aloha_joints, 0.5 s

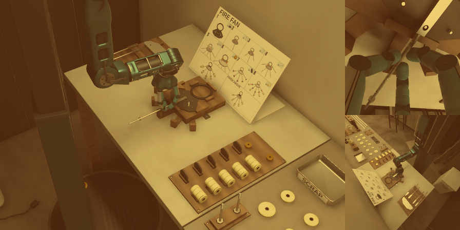R joints -11 -8 98 27 -96 85, 306 59 46, 1 -23 -97, 30 -93 22, 10, tips 0 -11 153, 13 7 153, -13 7 154. Torso joints 811. Base. Camera -40 -1200 1324, 20 67 -71, 96 -27 1
[-0.187, -0.141, 1.709, 0.468, -1.671, 1.490, 0.07, 0.000, -0.011, 0.153, 0.013, 0.007, 0.153, -0.013, 0.007, 0.154, 0.811, 0.000, 0.000, 0.000]

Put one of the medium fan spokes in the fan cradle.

[-0.187, -0.142, 1.710, 0.468, -1.672, 1.490, 0.15, 0.000, -0.017, 0.153, 0.017, 0.010, 0.153, -0.017, 0.010, 0.154, 0.811, 0.000, 0.000, -0.001]
